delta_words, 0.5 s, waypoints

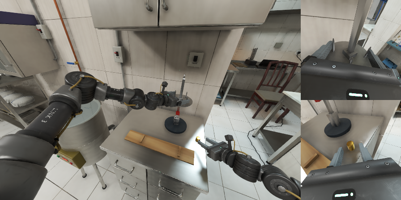R 313 528 377, -30 42 86, 94 0 33, 49. L 185 325 546, 85 17 50, 50 0 -86, 105. Base. Camera 1430, 0 54 84, 100 0 0

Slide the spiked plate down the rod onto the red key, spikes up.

R up 1 tipaway 0 L left 1 down 55 near 1 tipaway 0 close 10 B500500500
